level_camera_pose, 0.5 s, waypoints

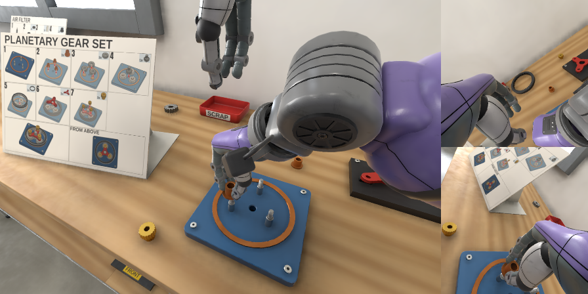R 17 255 235, 0 100 1, -50 -1 87, 11, tips 14 32 124, 24 58 125, 6 58 125, -10 43 56. L 4 73 255, 0 100 0, -44 0 -90, 28, tips 15 -25 124, 24 -68 125, 6 -68 125, -10 -40 66. Base. Head 26 36. Camera 334, 0 59 80, 100 0 0
R504564309500600501450499587011t500500500i500500500m500500500r500500500 L501518314500600500456500410028t500500500i500500500m500500500r500500500 B500500500 E500500

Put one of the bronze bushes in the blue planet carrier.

R505569309500600501450499587000t501510497i499494498m500496498r500499501
